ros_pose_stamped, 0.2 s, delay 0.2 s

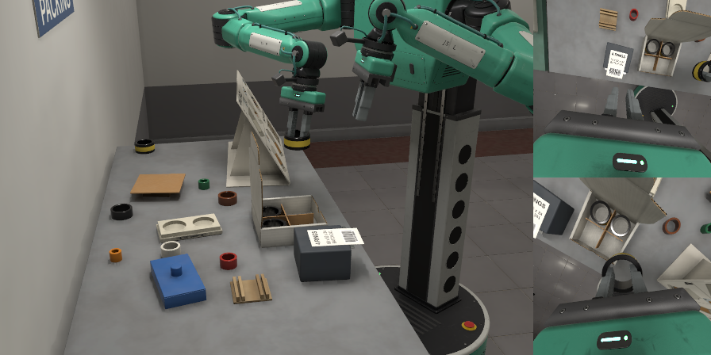R 503 18 1014, 20 3 -98, 24 -97 2, 29. L 562 301 1150, 19 -11 -98, -47 -88 0, 15. Base. Camera 1413 1152 1494, -54 -75 -38, -81 59 -2
right_pose: {position: {x: 0.5034, y: 0.0183, z: 1.0141}, orientation: {x: -0.988, y: -0.119, z: -0.102, w: 0.004}}
right_gripper: {position: 0.0287}
left_pose: {position: {x: 0.5620, y: 0.3014, z: 1.1500}, orientation: {x: 0.964, y: -0.243, z: 0.105, w: 0.028}}
left_gripper: {position: 0.0154}
base: {forward: 0.0000, left: 0.0000, turn_left: 0.000}

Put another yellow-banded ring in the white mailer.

right_pose: {position: {x: 0.5091, y: 0.0935, z: 0.9459}, orientation: {x: -0.991, y: 0.088, z: -0.101, w: -0.013}}
right_gripper: {position: 0.0304}
left_pose: {position: {x: 0.5621, y: 0.3014, z: 1.1499}, orientation: {x: 0.964, y: -0.243, z: 0.105, w: 0.028}}
